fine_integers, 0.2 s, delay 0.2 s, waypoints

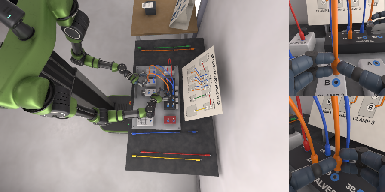R 600 31 928, 79 55 -27, 60 -79 11, 4, tips 0 -9 128, 12 12 131, -12 12 132. L 440 132 925, 96 0 -27, -4 -99 -14, 4, tips 0 9 128, 12 -12 131, -12 -13 132. Base. Camera 552 -388 2014, -12 33 -94, 99 5 -11
59957,3105,92758,-21380,-8181,-16897,397,0,-910,12774,1152,1180,13132,-1152,1215,13216,43961,13226,92546,-24290,1704,-18444,394,0,866,12797,1151,-1214,13102,-1152,-1262,13219,0,0,0

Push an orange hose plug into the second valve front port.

59924,3616,91332,-21122,-8091,-17124,0,0,-120,12370,1152,375,12713,-1151,308,12704,44002,13403,91045,-24282,1747,-18403,0,0,67,12387,1151,-501,12694,-1151,-356,12713,25,-9,-1
